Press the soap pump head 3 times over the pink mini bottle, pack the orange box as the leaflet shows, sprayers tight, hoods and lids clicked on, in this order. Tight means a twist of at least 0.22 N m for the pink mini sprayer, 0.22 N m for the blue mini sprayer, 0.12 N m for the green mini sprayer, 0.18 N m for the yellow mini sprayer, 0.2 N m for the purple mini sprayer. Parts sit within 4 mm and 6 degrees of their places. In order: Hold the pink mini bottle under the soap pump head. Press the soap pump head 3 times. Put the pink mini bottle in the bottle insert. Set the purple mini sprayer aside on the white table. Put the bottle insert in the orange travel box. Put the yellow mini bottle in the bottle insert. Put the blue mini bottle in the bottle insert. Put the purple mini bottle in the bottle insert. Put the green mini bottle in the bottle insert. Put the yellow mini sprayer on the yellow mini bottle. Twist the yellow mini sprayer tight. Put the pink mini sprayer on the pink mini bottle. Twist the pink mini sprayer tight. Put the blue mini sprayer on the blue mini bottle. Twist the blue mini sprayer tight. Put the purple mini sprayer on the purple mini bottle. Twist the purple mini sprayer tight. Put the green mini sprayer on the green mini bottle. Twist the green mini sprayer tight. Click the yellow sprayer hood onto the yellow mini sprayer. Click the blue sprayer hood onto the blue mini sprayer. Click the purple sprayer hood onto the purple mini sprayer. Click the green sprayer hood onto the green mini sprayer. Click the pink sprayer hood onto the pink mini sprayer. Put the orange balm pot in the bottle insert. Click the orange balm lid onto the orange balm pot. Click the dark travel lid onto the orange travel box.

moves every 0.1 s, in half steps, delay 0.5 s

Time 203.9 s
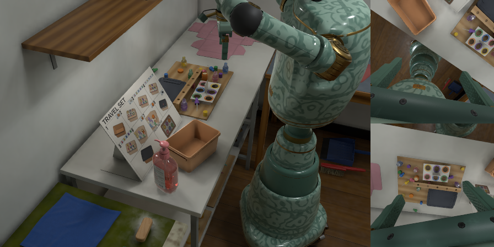C539 R542674653500600500499500400110e587645704 L532676574499600500501500600110e540613502

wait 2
L496500503502500501500
L490500506505502504500
L484500510508504506500e500500496
L478500514512506508500e501500494
R503498499 L471500519514506511500e500502491
L464498523518508518500e499506488
L458494526521512521500e499506484
L452490530523514522500e499506484
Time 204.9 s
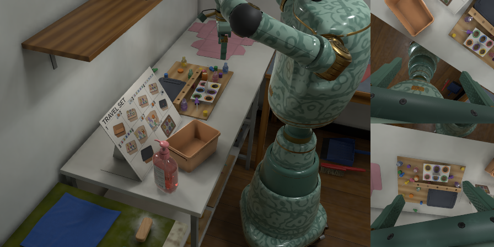C539 R542674653500600500499500400110e587645704 L530676575497600502502498600110e540614501

L444486533525518526500e499506484
L440480536526522533500e500506482
L439472539528524538500e498510481
L439462539529528541500e498512481
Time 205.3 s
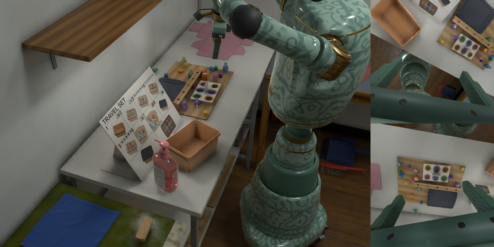C539 R542674653500600500499500400110e587645704 L522675580486598517510485598110e540615499

L440454540528532547500e500510478
L443446539527536553500e501510476
L451438536526540557500e499514475
L462432533523544562500e500516473
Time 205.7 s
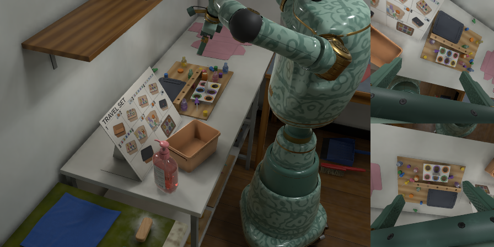C539 R542674653500600500499500400110e587645704 L511672587472589535527473592110e539616497

L475428528520548568500e500518473
L490430524517550570500e501518471
L508432520515552574500e502514472
L526438510512552577500e503516470
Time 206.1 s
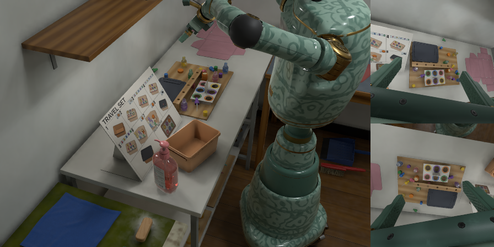C539 R542674653500600500499500400110e587645704 L498662596456567560559471575110e539618493

L544446501508554580500
L554460490507554577500
L562474481504554573500e504522469
L569488472500554569500e508518466
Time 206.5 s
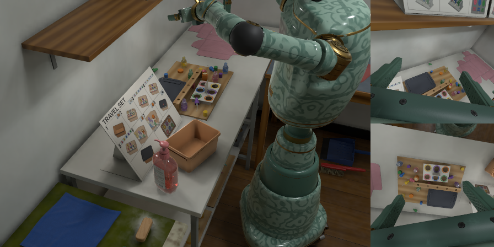C539 R542674653500600500499500400110e587645704 L494646602459531586591507541110e540621486

L570504461494552566500e510510469
L565518449489550559500e513506469
L558530439483546554500e514510467
L548544430476544549500e515506469
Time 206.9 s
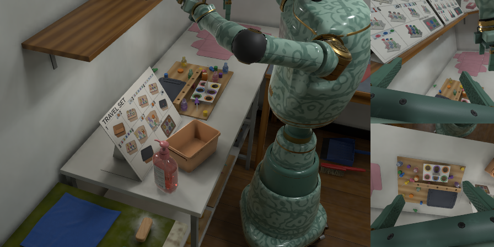C539 R542674653500600500499500400110e587645704 L505637601485510598581558507110e541625479

L535556424469540545500e517504470
L523562416465534541500e518500473
L512566408460528536500e519504469
L499566402457524533500e518504473
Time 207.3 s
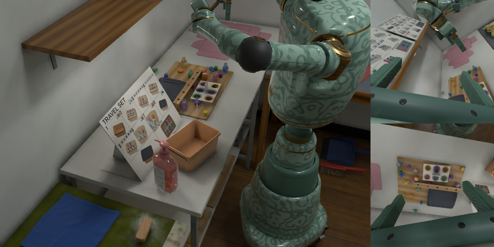C539 R542674653500600500499500400110e587645704 L519640590515518597544587477110e544627472

L488566396455518529500e517506475
L480560395454512526500e519502476
L476552393453508524500e517502479
L473544391453504519500e516502481
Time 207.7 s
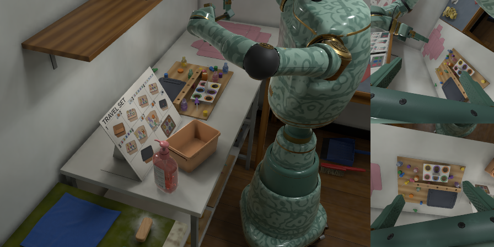C539 R542674653500600500499500400110e587645704 L524651575528544586511587452110e546627467

L472536393455498516500e515502483
L472528397457494515500e517498484
L475520401460492514500e517498484
L478514407462490510500e514504485
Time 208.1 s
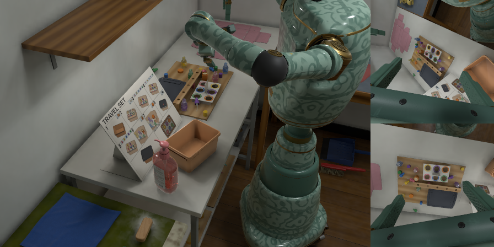C539 R542674653500600500499500400110e587645704 L521665552524574563488567427110e551629460

L481508415465490508500e510504489
L484504423470488507500e512502488
L488500434474488507500e512502488
L490500442477488507500e509502491
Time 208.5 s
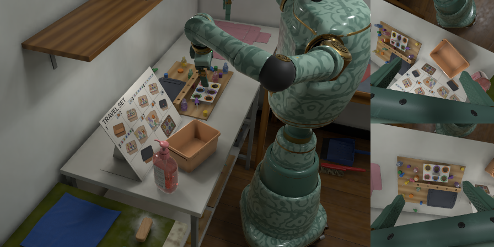C539 R542674653500600500499500400110e587645704 L514673527511593534484535408110e556629454

L493498450482488505500e508500493
L495498460485490504500e507498495
L497498470488494503500e504500497
L497498479492496503500e504500497
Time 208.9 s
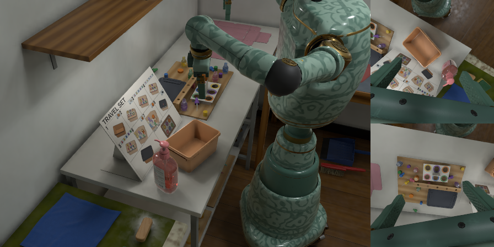C539 R542674653500600500499500400110e587645704 L510675510504599513491514401110e558631452

L499498488496496500500e500500500
hold
hold
hold
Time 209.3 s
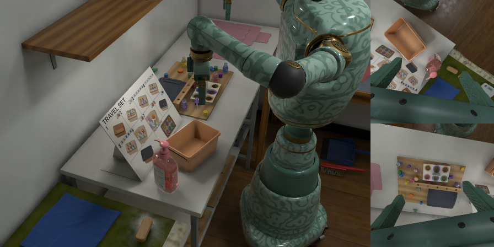C539 R542674653500600500499500400110e587645704 L509674501500600502497502400110e560631450

hold
L503498499
hold
hold
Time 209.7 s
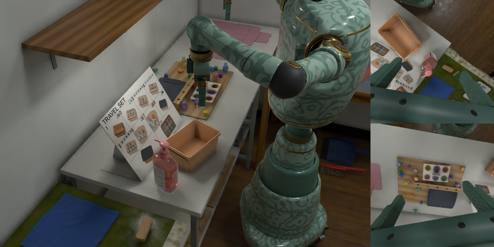C539 R542674653500600500499500400110e587645704 L508674500500600500499500400110e560631450

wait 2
R498500499
R496500498499502502500
R492502498500506504500
R486502497500508509500
R481502498499508511500
R478502496497508512500
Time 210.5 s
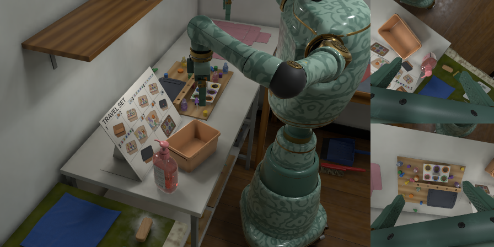C539 R542674653500600500499500400110e587645704 L509674500500600500499500400110e560631450

R473502496497510514500e503496499
R467502495498512517500e503494499
R461500494497512521500e498498499
R454498493496512522500e498502499
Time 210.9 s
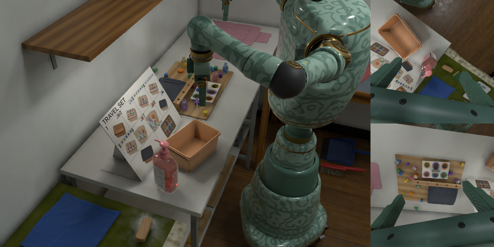C539 R539674653495600500494500400110e587645704 L508674500500600500499500400110e560631450

R447494494494512526500e500498500
R441492493494512530500
R436486494496510536500
R432480494496508540500e503500499
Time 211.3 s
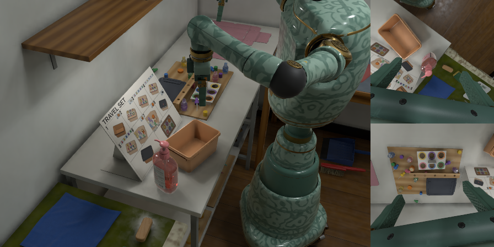C539 R532675652484599500486497401110e587645704 L509674500500600500499500400110e560631450

R427472494495504542500e504496502
R424464492496500545500e502498501
R425456490496498549500e500502500
R427446486498494555500e502502501
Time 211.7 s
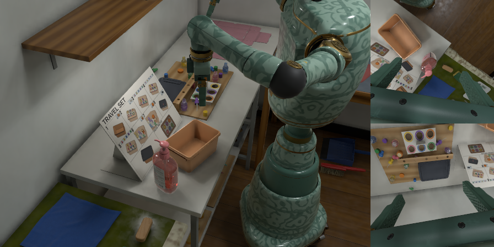C539 R520674651465594498479490403110e586645703 L509674500500600500499500400110e560631450

R431436482501490556500e502500501
R438428477503484557500
R446422469507480559500
R458416462510476561500e501502498
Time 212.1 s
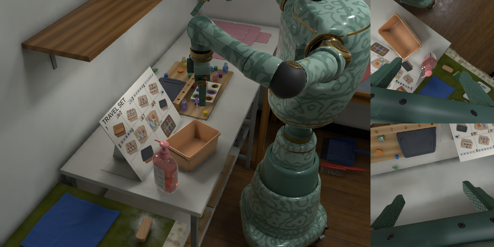C539 R504667649438578497481482404110e585644703 L509674500500600500499500400110e560631450

R473416451515470561500e502498501
R502498501500500500500
hold
hold
